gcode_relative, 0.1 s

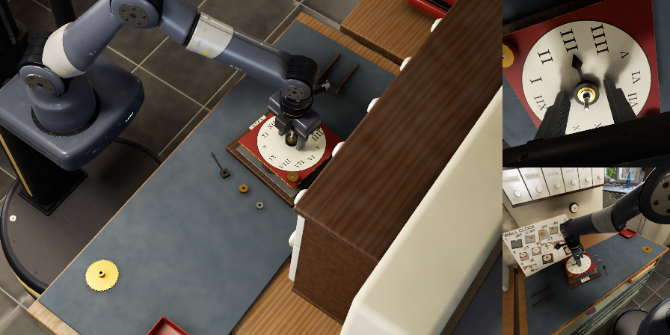R 564 211 82, 0 0 -100, 99 -16 0, 44. Base. Camera 991 -561 1478, -28 41 -87, 81 59 1

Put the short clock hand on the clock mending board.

G91 G1 X-0.3 Y0.0 Z0.0 A0.0 B0.0 C0.0 S24.1
